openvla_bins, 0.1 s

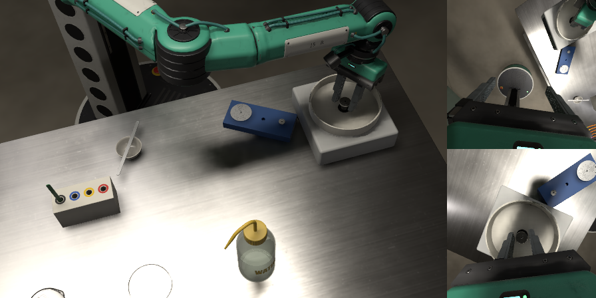R 264 -106 1256, -10 70 70, -75 -52 41, 32. L 131 -441 1221, 6 55 83, -42 77 -48, 110. Camera 1097, -6 -55 -83

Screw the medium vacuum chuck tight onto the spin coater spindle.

129 128 128 125 103 90 74 128 128 128 128 128 128 255
